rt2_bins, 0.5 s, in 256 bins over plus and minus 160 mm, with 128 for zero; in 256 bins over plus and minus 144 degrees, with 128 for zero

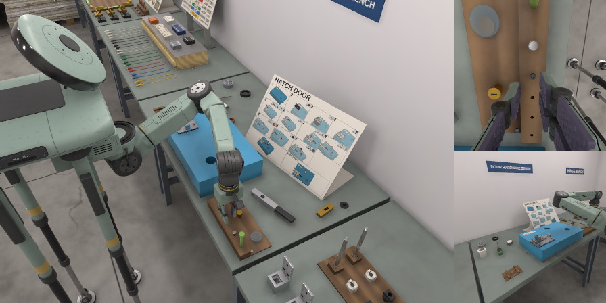R 490 -318 86, 0 0 -100, -100 0 0, 22. Base. Camera 153 -980 1042, 33 67 -67, 89 -45 0

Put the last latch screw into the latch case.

0 126 128 105 128 128 128 208 128 128 128
